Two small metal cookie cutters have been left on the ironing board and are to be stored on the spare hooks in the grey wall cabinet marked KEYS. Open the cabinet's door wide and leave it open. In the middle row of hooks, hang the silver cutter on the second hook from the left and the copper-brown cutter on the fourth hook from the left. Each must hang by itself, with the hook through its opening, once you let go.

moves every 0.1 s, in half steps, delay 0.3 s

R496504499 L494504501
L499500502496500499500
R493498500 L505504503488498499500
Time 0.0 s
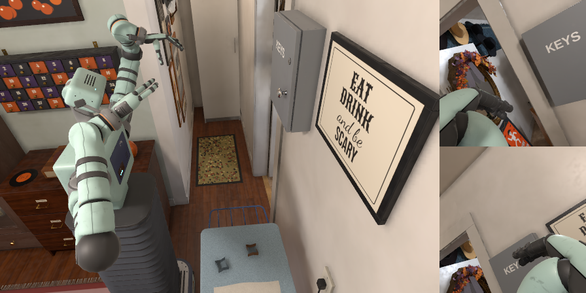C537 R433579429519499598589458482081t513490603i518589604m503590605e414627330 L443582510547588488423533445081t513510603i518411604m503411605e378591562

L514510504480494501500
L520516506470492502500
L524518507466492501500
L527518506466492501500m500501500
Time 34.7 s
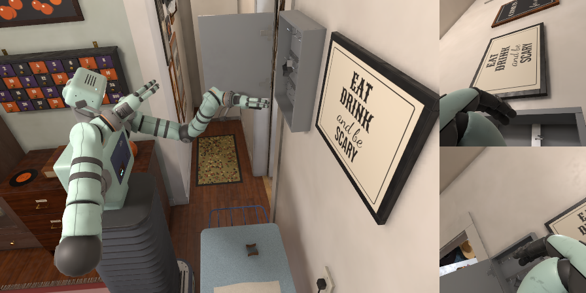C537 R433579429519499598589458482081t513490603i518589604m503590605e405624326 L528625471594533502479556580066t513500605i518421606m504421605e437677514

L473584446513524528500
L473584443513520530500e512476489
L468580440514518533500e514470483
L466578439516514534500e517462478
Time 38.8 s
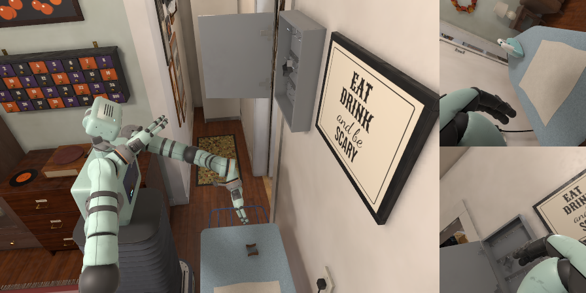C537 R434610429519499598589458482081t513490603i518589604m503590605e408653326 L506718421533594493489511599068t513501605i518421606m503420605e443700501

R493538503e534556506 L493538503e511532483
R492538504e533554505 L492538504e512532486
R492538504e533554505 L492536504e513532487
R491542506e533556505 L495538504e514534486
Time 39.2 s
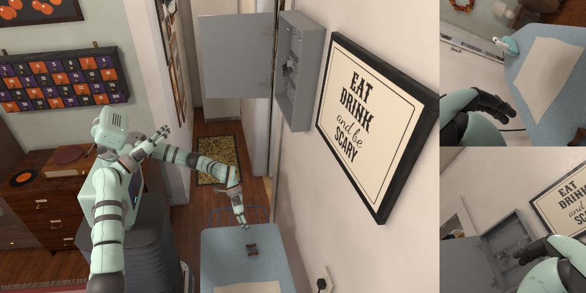C537 R434619429520499598589458482081t513490603i518589604m503590605e409662326 L506727421533594493489511599068t513501605i518421606m503420605e445711502

R491544506e534558506 L493540503e514538486
R489544505e545560508 L493538503e515538488
R489542505e559564513 L494538501e517538489
R489542505e567568518 L496540502e517538489
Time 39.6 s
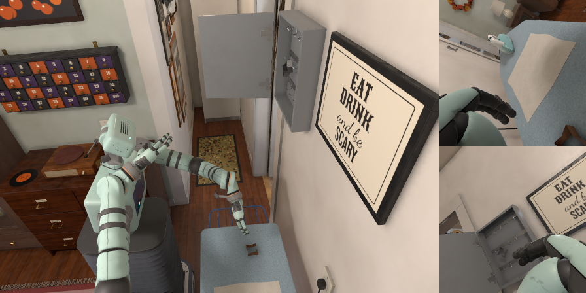C537 R435627429520498598589458482081t513490603i518589604m503590605e410670326 L506736421533594493489511599068t513501605i518421606m503420605e447720503

R489540505e555562515 L495536504e517538492
R489532505e538552508 L493528503e519534493
R488520507e529542507 L492518502e517524492
R488506504e527532506 Le511510491
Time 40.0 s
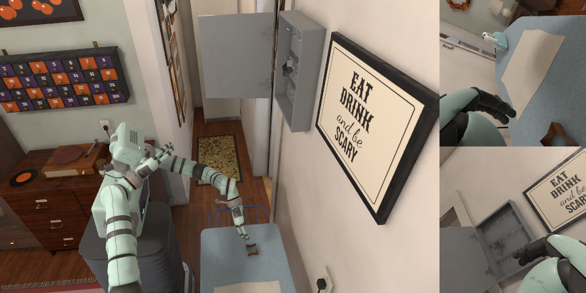C537 R434636428519498598589458482081t513490603i518589604m503590605e417680328 L506744421533594493489511599068t513501605i518421606m503420605e451731504

R489496502 L493500503501500498500
hold
hold
hold
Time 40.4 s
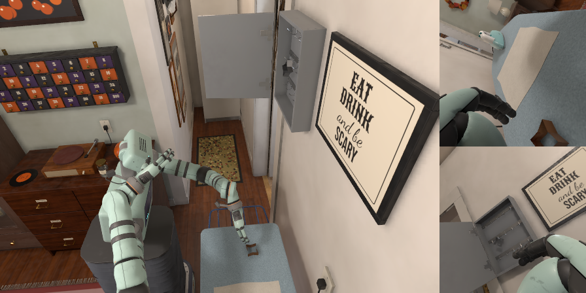C537 R433641429519499598589458482081t513490603i518589604m503590605e418685328 L506749421533594493489511599068t513501605i518421606m503420605e454736506

hold
L503518492497502501500t500497500i500502500m500503500e499494483
L511536481t500496500i500501500m500502500e499492476
L517552475498504499500t500499500m500502500e497502462
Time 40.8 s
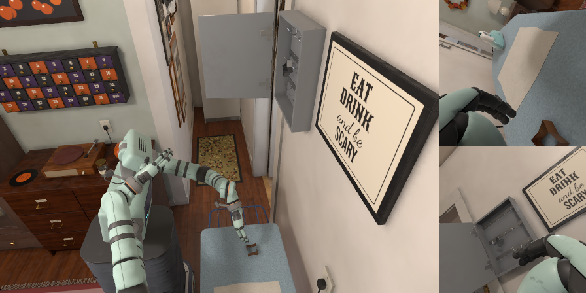C537 R433641429519499598589458482081t513490603i518589604m503590605e418684328 L506748421534594494489511599068t513501605i518421606m503420605e454736505

L519562474497504501500t500496500i500503500m500505500
L517556482t500496500
L512546493t500496500m500504500
L507538500i500503500m500502500
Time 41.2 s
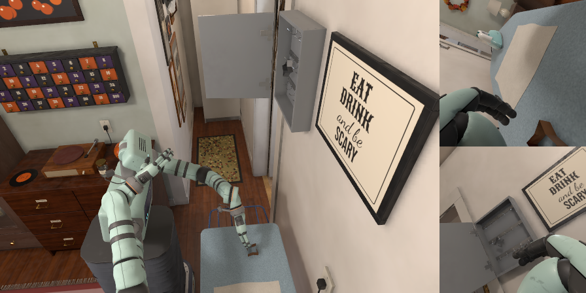C537 R433641429519499598589458482081t513490603i518589604m503590605e418685328 L509755417534594492491512599063t513498605i518422606m504422605e454736503

L503530502t500499500i500499500m500501500
L498516503t500495500i500502500m500502500
L493504503t500499500i500500499m500501500
Lt500497500i500501500m500501500
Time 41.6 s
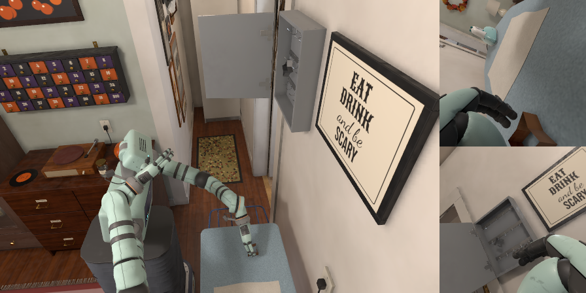C537 R433641429519499598589458482081t513490603i518589604m503590605e418684328 L513766413533594491492513599056t513495605i518426606m504427605e452740499

Lt501491500i500504500m500504500
Lt501485499i500508500m500506499
Lt502483498i500510499m500506499
Lt502484497i500510499m500507499
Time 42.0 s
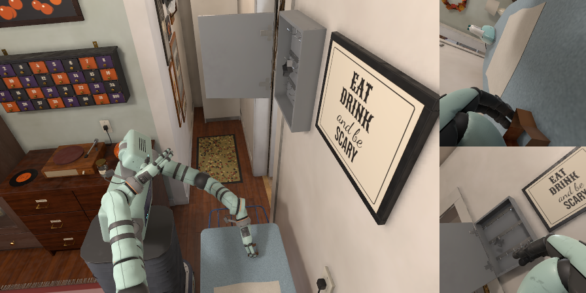C537 R433641429519499598589458482081t513490603i518589604m503590605e418685328 L514768413533594491492513599054t512494605i518426605m504428605e452740498

Lt501487497i500510499m500509499
Lm500510499
Lt501487498
Lt501486497
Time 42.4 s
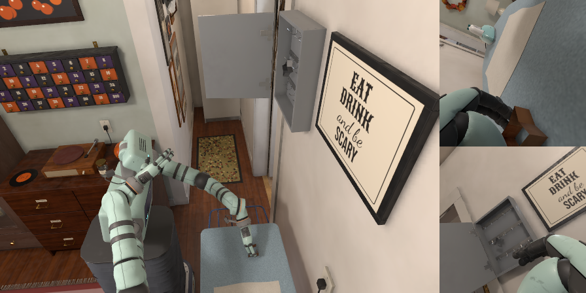C537 R433641429519499598589458482081t513490603i518589604m503590605e418685328 L514768413533594491492513599034t513481604i518435605m504434605e452740498

Lt500491498i500504499m500506499
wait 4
L494502506
L496502507
Lt501490499
L494502506t501488498i500506500m500507499
Lt501487497i500507499m500508498
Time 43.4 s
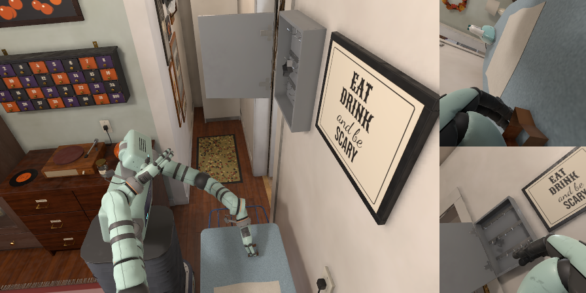C537 R433641429519499598589458482081t513490603i518589604m503590605e418685328 L514768413533594490492513599034t512482604i518436605m504435605e452740498

L494500506t501486497i500508499
L494482506
L496458507499500497500
L500434522495498489500t500488497i500505499m500507498
L508420542492496480500t500491499i500504500m500506499
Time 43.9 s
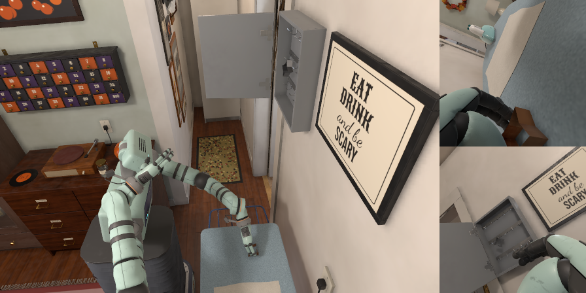C537 R433641429519499598589458482081t513490603i518589604m503590605e418685328 L514768414533594491492513599034t513482604i518436605m504435605e452740498

L516416556487494472500t500490498i500504499
L519420561486492467500t500488497i500505499m500507498
L521422562486490467500t501486497i500506499
L521420559488490468500t501485497i500507499m500508498
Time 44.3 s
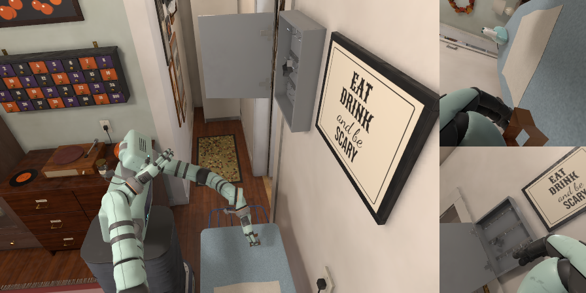C537 R433641428519499598589458482081t513490603i518589604m503590605e418685328 L517753419543589487491518598034t513483604i518436605m504435605e454737504

L519420558489488466500
L519420558489486466500
L517420557488486468500
L516420556488486468500
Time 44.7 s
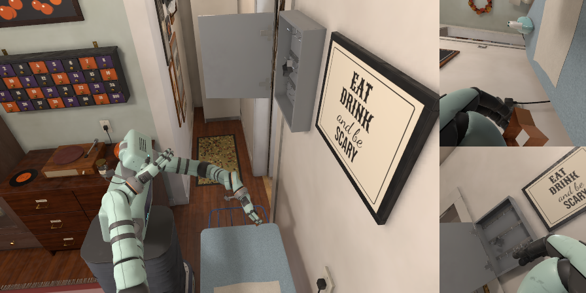C537 R433641429519499598589458482081t513490603i518589604m503590605e418685328 L523735432565574483490530595034t513482604i518437605m504436605e454737516

L515420553488484468500
L513418552488482468500
L512418551489482469500
L512420551489482469500
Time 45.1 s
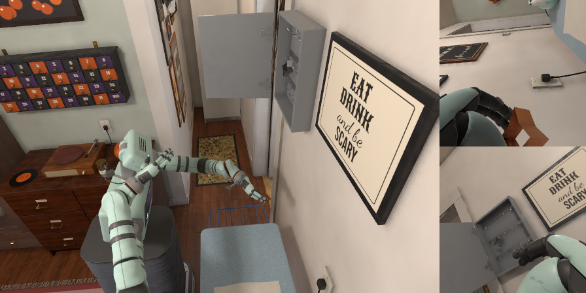C537 R433641429519499598589458482081t513490603i518589604m503590605e418685328 L529716445583554486489542590034t513482604i518437605m504436605e453737524

L509420552489480469500
L504420551489478469500
L503420550488478471500
L500422550490478472500
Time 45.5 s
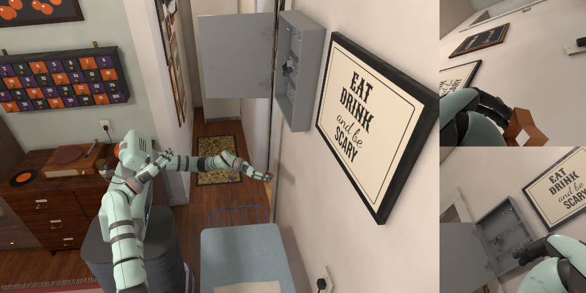C537 R433641429519499598589458482081t513490603i518589604m503590605e418685328 L534697457595532495487552585034t513482604i518437605m504436605e452737526

L497424548489478473500
L493428546491476474500
L493446536493480481500
L492462526494486487500t499485496
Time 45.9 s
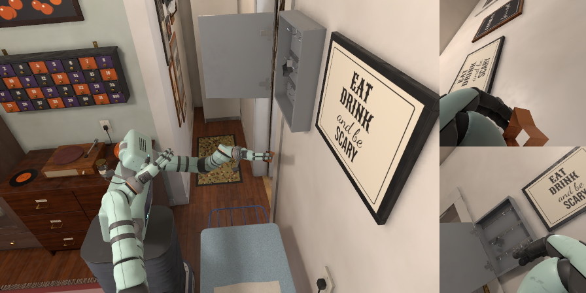C537 R433641429519499598589458482081t513490603i518589604m503590605e418685328 L535679469599511509486561578034t513482604i518437605m504436605e453737524

L494480516t499488497i500505499m500507498
Lt499491498i500503500m500506499
hold
L494500501t500490498
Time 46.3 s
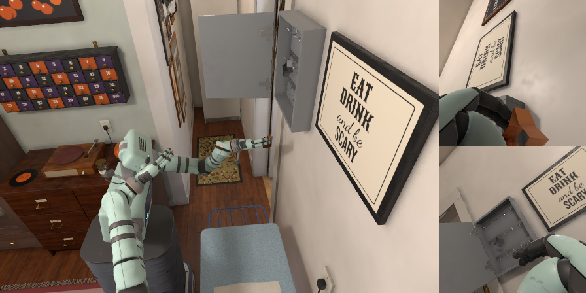C537 R433641429519499598589458482081t513490603i518589604m503590605e418685328 L535668476598499521485567573034t512482604i518437605m504436605e453736520

hold
hold
L493498500
hold
hold
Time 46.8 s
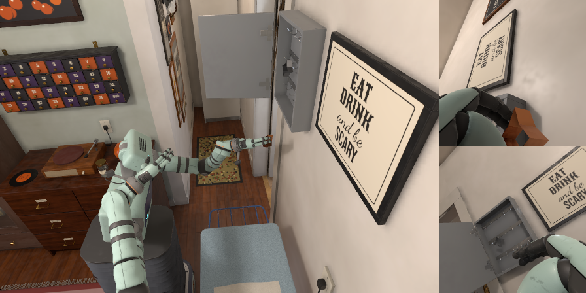C537 R433641429519499598589458482081t513490603i518589604m503590605e418685328 L535667476598499522485567573034t512483604i518436605m504435605e454736520

hold
R493494503 L493496500499500497500
R492488504e516510501 L493488500e498490489
R489480505e508500498 L492478502e495476489
R488470504e506490499 L490468501e490460493
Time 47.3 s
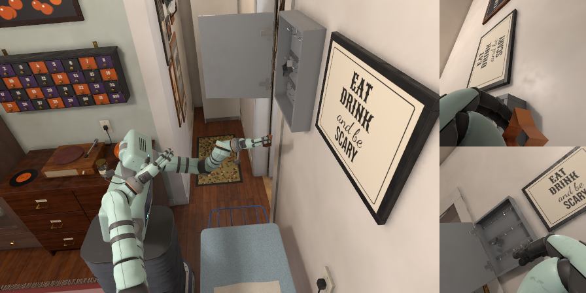C537 R433641429519499598589458482081t513490603i518589604m503590605e418685328 L535667476598499522485567573034t512483604i518436605m504435605e454736520

R489462502498500499500e506484499 L490462501e488450497
R491454503e507478500 L490454501e488442497
R495448504500500500500e509474504 L494450501e492438494
R497450505e512476503 L496454502e492440494
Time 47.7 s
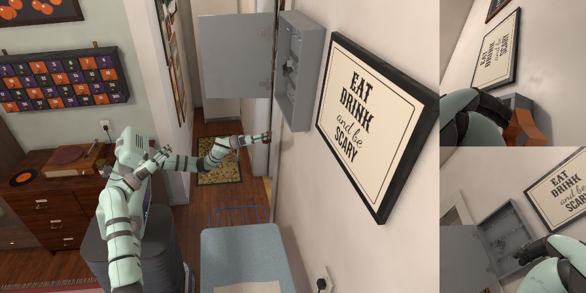C537 R432636429519499598589458482081t513490603i518589604m503590605e416681328 L534661476598498522485567573034t512483604i518436605m504435605e452732519

R496456502e514478504 L496460502e492444494
R496458502e515480503 L494462501e490446493
R493458503e515480503 L494462501e490444493
R493458503e515478503 L494460501e492442494
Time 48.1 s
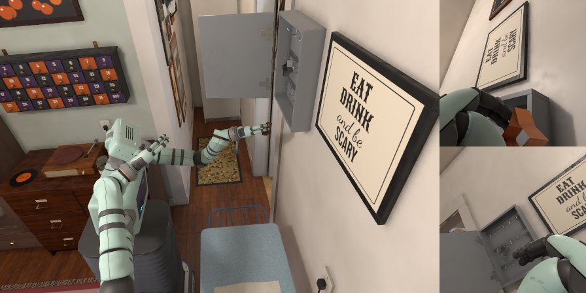C537 R432625429519499598589457483081t513490603i518589604m503590605e412671327 L533650476598498522485567573034t512483604i518436605m504435605e450721519

R493460503e517480504 L494462501e493444493
R496462502e519482503 L494464501e493446493
R496458502e518480505 L496462502e494442491
R496460502e518480505 L497462501e494442491
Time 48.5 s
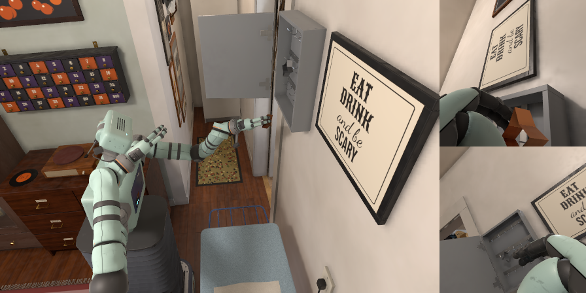C537 R432616429519499598589457483081t513490603i518589604m503590605e409662327 L533641476598498522485567573034t512483604i518436605m504435605e447711519

R494458501e521480504 L494462501e496442492
R494458501e523480506 L494462501e497442491
R493462503e523482506 L494464501e497444491
R493460503e523480506 L494464501e498444489
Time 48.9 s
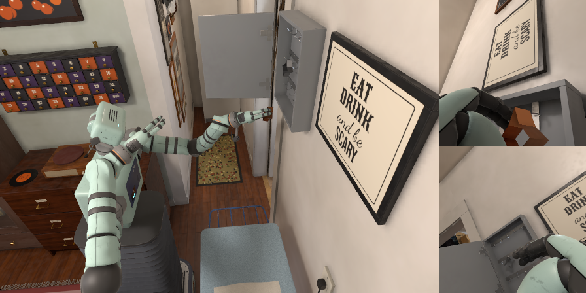C537 R432608429519499598589457482081t513490603i518589604m503590605e407654327 L534633476598498522485567573034t512483604i518436605m504435605e445701518

R496460502e523482506 L494464501e498444489
R496460502e524482507 L494462501t501490498m500507498e499442490
R494464501e524484507 L496466502e499444490
R494464501e526484505 L496466502e499444490
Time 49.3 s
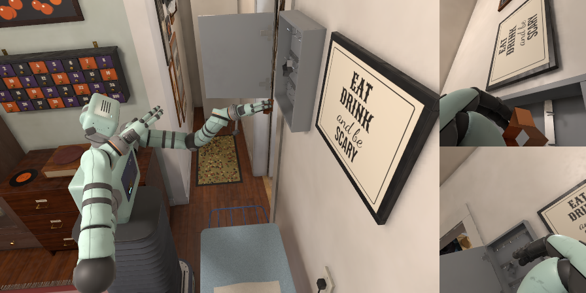C537 R432599429519499598589457482081t513490603i518589604m503590605e406646326 L534625476598498522485567573034t512483604i518436605m504435605e443691518

R494460501e527482506 L494464501e501442488
R494458501e526480508 L493464503e501442488
R494458501e528480509 L493460503e501440488
R494458501e529478507 L493458500e502438487
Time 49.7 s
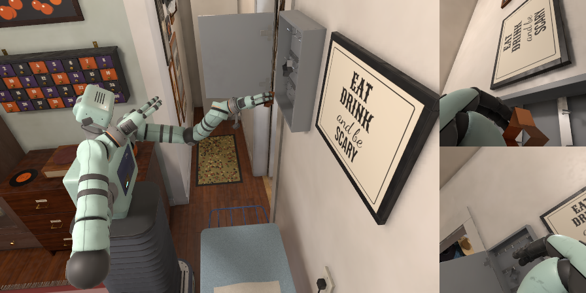C537 R433591429519499598589457482081t513490603i518589604m503590605e405638326 L534617476598498522485567573034t513483604i518436605m503436605e442682518

R493462503e527480506 L493462500e502442487
R493470503e526484505 L494472501e501450488
R494480501e527496506 L493482503e502460489
R493488500 L493490503
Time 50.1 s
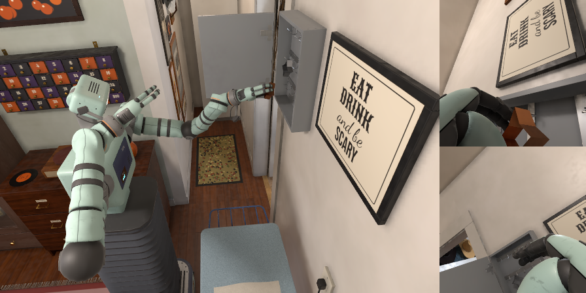C537 R433582429519499598589457482081t513490603i518589604m503590605e405629326 L534608476598498522485567573034t513483604i518436605m503436605e441673518

hold
L493498500
hold
hold
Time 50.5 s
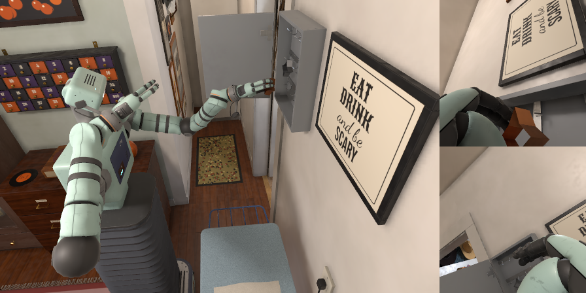C537 R433579429519499598589457482081t513490603i518589604m503590605e404624326 L534605476598498522485567573034t513483604i518436605m503436605e440668518

R492494502 L493494503
L505486503
L518474502499498497500
L531458501500496493500
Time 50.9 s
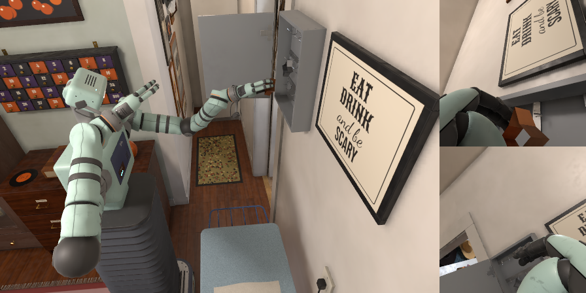C537 R433579429519499598589457482081t513490603i518589604m503590605e404624326 L534605476598498522485567573034t513483604i518436605m503436605e440669517

L537446498499498490500t500489498
L530448498499500490500t500488498i500505499m500507498
L515452496499500490500t500486497i500506499m500508498
L498454496498502489500t500485497
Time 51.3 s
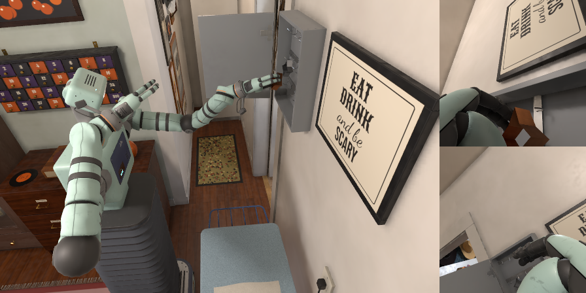C537 R433579429519499598589457482081t513490603i518589604m503590605e404624326 L542599477597496524485567572034t513483604i518436605m503436605e442662515

L484454494499504487500t500484497i500508499m500510498
L473454497t500486497i500506499m500509498
L464452496t499489498i500504499m500508498
L458454494498504484500
